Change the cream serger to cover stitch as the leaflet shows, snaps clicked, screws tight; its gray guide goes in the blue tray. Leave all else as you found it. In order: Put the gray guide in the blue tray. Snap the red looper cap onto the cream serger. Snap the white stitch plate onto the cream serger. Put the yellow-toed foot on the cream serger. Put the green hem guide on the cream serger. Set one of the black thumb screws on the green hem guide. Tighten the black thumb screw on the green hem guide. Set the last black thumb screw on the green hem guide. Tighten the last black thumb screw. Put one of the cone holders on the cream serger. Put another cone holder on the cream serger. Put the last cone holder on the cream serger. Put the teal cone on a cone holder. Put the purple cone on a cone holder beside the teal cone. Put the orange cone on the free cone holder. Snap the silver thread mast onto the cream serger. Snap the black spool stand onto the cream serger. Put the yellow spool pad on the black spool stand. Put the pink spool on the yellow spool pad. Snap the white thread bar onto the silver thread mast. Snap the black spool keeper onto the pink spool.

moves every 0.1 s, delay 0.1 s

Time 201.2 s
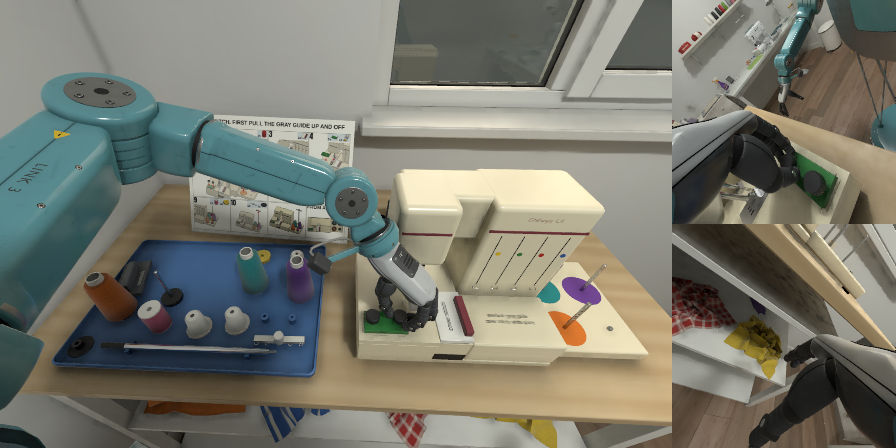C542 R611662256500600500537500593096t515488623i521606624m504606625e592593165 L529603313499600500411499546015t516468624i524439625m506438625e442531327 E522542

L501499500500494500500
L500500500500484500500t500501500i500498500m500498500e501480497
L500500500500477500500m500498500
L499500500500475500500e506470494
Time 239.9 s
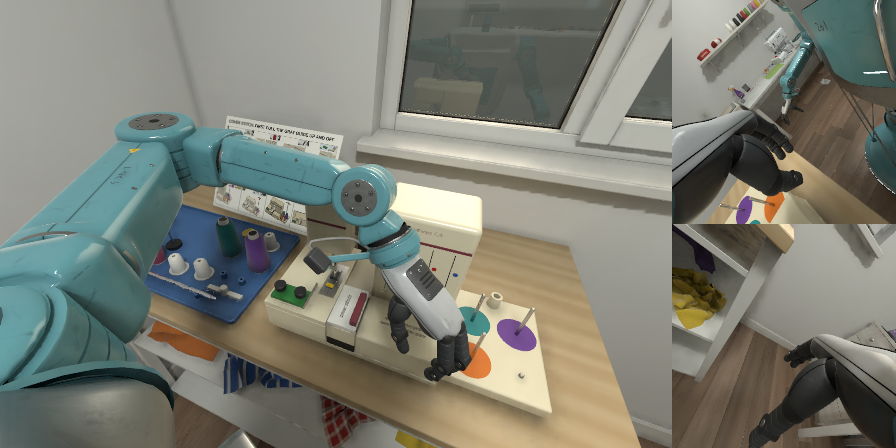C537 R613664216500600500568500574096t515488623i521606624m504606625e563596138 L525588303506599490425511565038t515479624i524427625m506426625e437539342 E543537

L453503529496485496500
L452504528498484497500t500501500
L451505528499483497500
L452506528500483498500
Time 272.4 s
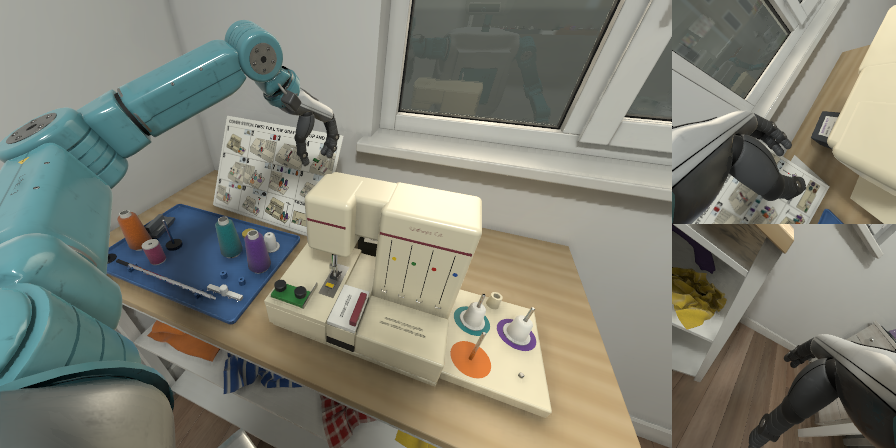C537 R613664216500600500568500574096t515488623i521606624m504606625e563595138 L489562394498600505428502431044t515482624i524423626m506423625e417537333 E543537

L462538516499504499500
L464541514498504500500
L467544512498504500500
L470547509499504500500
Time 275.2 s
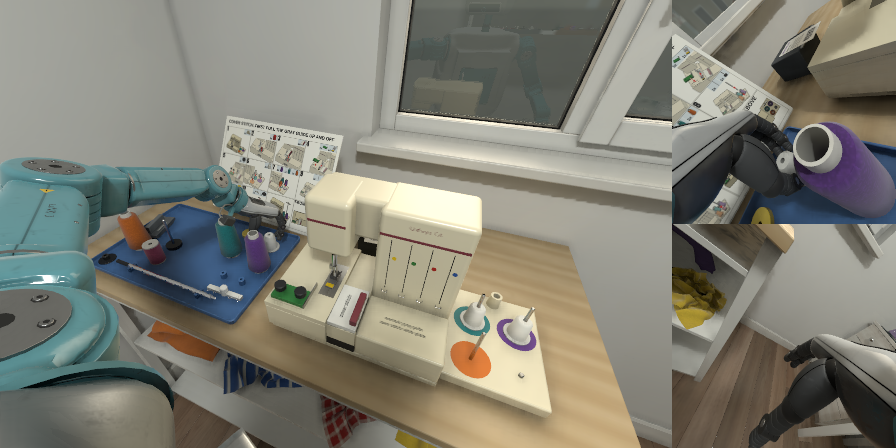C537 R613664216500600500568500574096t515488623i521606624m504606625e563595138 L458623402500600500418500443031t516477624i524431626m506430625e413547330 E543537

Lt500496500i500506500m500505500
Lt500496500i500506500m500505500
Lt499500500i500501500m500502500
Lt500494499i499503499m500502499
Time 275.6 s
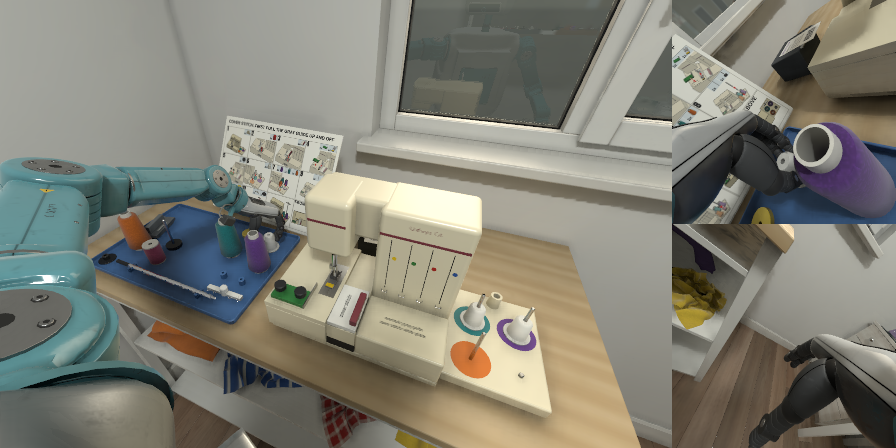C537 R613664216500600500568500574096t515488623i521606624m504606625e563595138 L458623402500600500418500443025t515475625i524436626m506434626e413547330 E543537

Lt501487497i499505498m500504498
Lt502482495i499508497m500506497
hold
Li498509497m500508497
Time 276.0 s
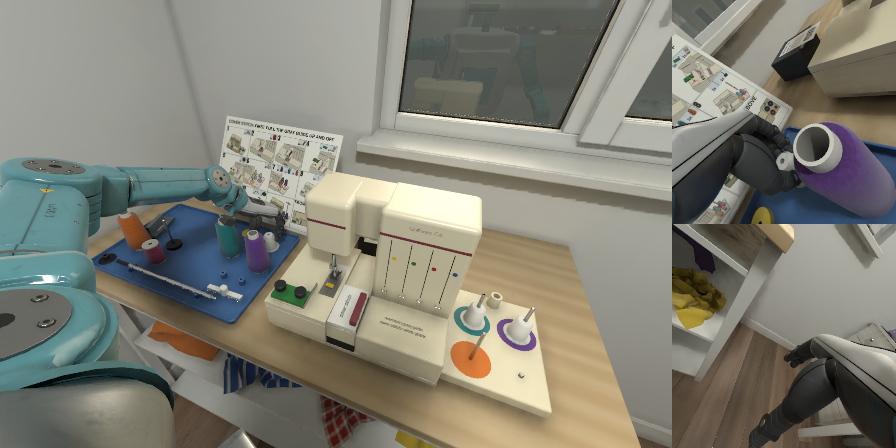C537 R613664216500600500568500574096t515488623i521606624m504606625e563595138 L457623402500600500418500443022t515472624i524437625m506434625e413547330 E543537

Li498509498
hold
hold
L499486500
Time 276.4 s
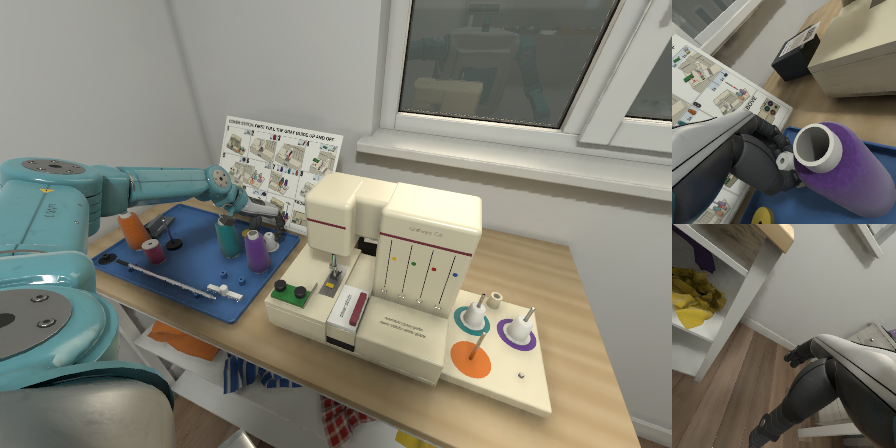C537 R613664216500600500568500574096t515488623i521606624m504606625e563595138 L457623402500600500418500443022t515473624i524437626m507435625e413547330 E543537

L498471499
L495457498500501498500
L492450497500502497500
L490446496500502496500
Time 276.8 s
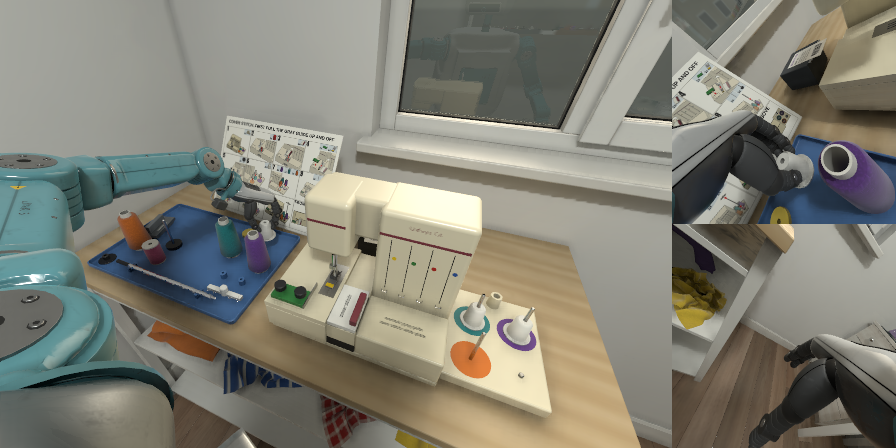C537 R613664216500600500568500574096t515488623i521606624m504606625e563595138 L455607402502600500417502444022t515473624i524437626m507435625e407543326 E543537

L490444495499502496500
L490444494499502496500
L492445493500503497500
L498447486500504497500
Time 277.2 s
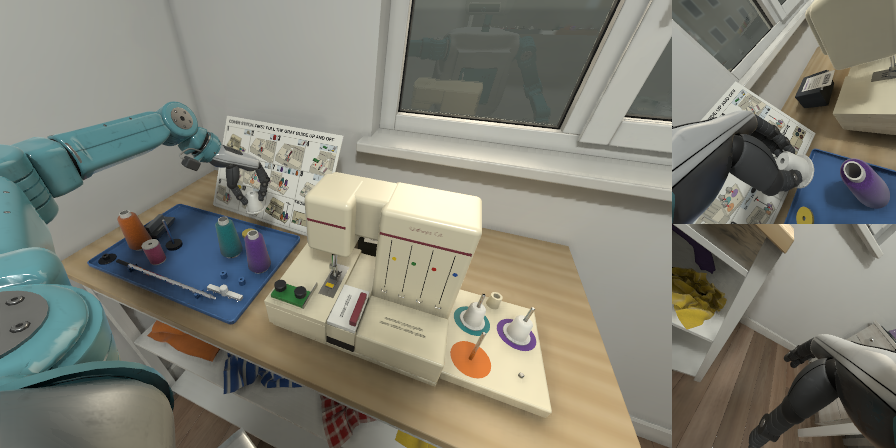C537 R613664216500600500568500574096t515488623i521606624m504606625e563595138 L452586400507600500416506446022t515473624i524437626m507435625e404540322 E543537

L506449479500504498500
L514454471500504500500
L520460466500505500500e493501494
L524466463500505501500
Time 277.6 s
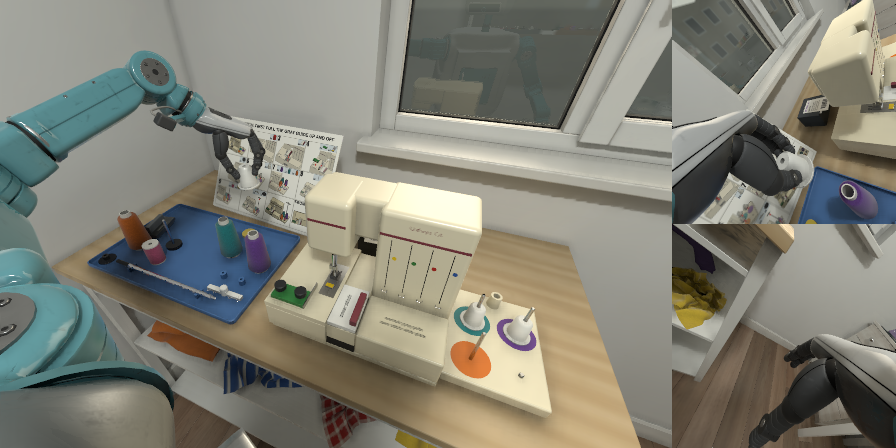C537 R613664216500600500568500574096t515488623i521606624m504606625e563595138 L455565390509600500413508451022t515473624i524437626m507435625e400538319 E543537

L527470461501505502500
L530475458501505502500
L532478457500506502500
L534481457500506502500
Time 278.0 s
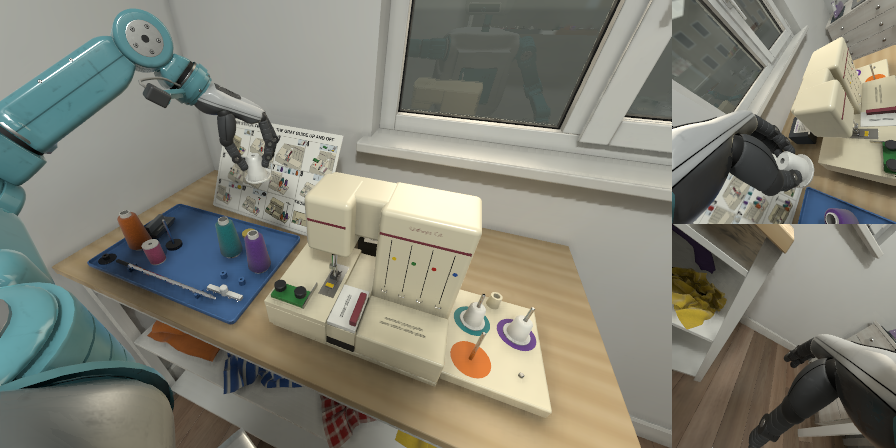C537 R613664216500600500568500574096t515488623i521606624m504606625e563595138 L469552370505600502409506459022t515473624i524437626m507435625e399538317 E543537

L535484457501506503500
L535486457501505503500
L536487456501505503500
L537489457501505503500
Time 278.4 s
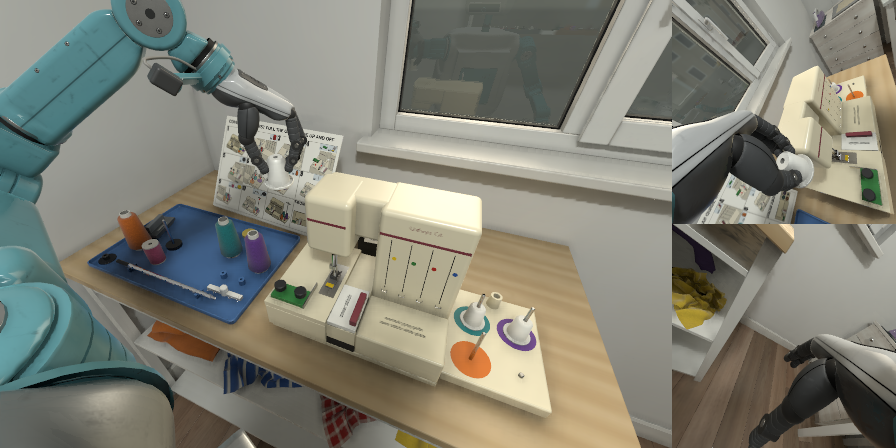C537 R613664216500600500568500574096t515488623i521606624m504606625e563596138 L483546352501600504406502465022t515473624i524437626m507435625e404537322 E543537

L538491458501505503500
L539493458500505502500
Re500500500 L540496459500505502500e538488525
L542500461501504502500
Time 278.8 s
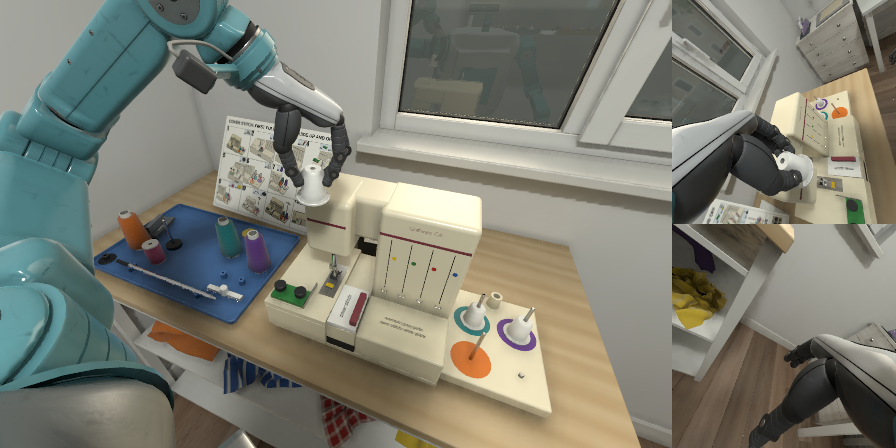C537 R613664216500600500568500574096t515488623i521606624m504606625e563596138 L500543334497600506404499472022t515473624i524437626m507435625e418534333 E543537

L544504464501503502500
L546510467500502502500
L546515471
L546522477
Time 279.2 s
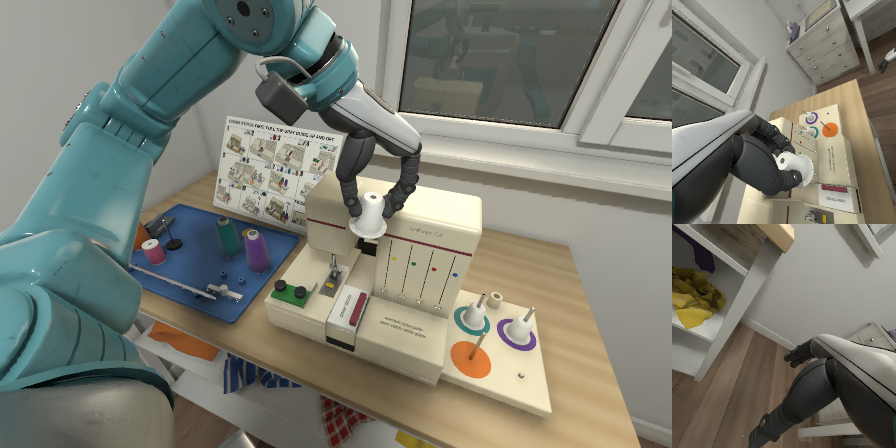C537 R613664216500600500568500574096t515488623i521606624m504606625e563596138 L516545321494600507403496475022t515473624i524437626m507435625e435530341 E543537

L545528483e544502507
L544534490499498499500e538507505
L542538497498496498500
L539541502498496498500
